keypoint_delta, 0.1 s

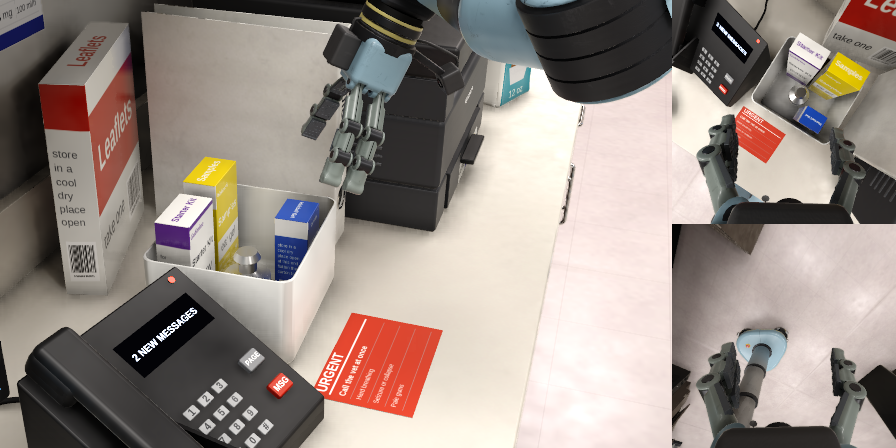R 769 419 1324, 0 100 0, 95 0 32, 104. L -3 424 892, -40 91 -11, -26 -1 96, 104. Camera 634, 1 49 87, 100 -3 0

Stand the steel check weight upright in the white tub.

R500500500 L502499500500502498501501498
